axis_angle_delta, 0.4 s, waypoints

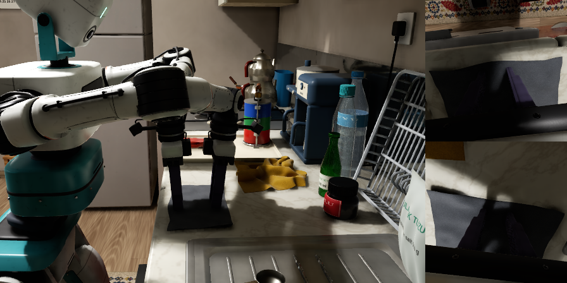R 445 -64 16, -10 0 -99, 5 -100 0, 38. L 350 -69 15, 7 0 -100, -4 100 0, 39. Base. Camera 389 -973 446, 5 96 -29, 100 -5 0

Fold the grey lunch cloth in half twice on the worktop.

right position: 0.0 0.0 -0.4; rotation: 0.23 0.01 -0.97 0.4; gripper: 3.4
left position: 0.0 0.0 -0.4; rotation: -0.14 0.04 -0.99 0.5; gripper: 3.4
base: 0.0 0.0 0.0
